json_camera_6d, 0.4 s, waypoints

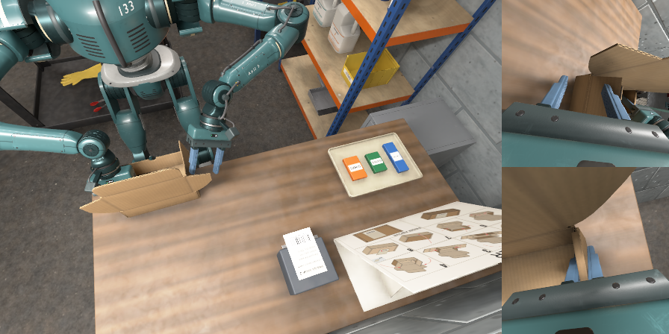R -367 117 777, 14 84 53, -96 25 -15, 9. L -129 6 735, -22 91 35, -84 1 -55, 60. Base. Camera 1623, 2 -45 -89
{"right": {"position": [-0.367, 0.117, 0.777], "rotation": [0.257, 0.488, -0.835, -0.957, 0.249, -0.149], "gripper": 0.009}, "left": {"position": [-0.129, 0.006, 0.735], "rotation": [0.502, 0.415, -0.759, -0.837, 0.013, -0.546], "gripper": 0.060}, "base": [0.000, 0.000, 0.000]}

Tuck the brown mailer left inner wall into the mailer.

{"right": {"position": [-0.368, 0.122, 0.780], "rotation": [0.254, 0.463, -0.849, -0.957, 0.250, -0.150], "gripper": 0.000}, "left": {"position": [-0.175, 0.038, 0.757], "rotation": [0.444, 0.416, -0.794, -0.887, 0.077, -0.455], "gripper": 0.051}, "base": [0.000, 0.000, 0.000]}
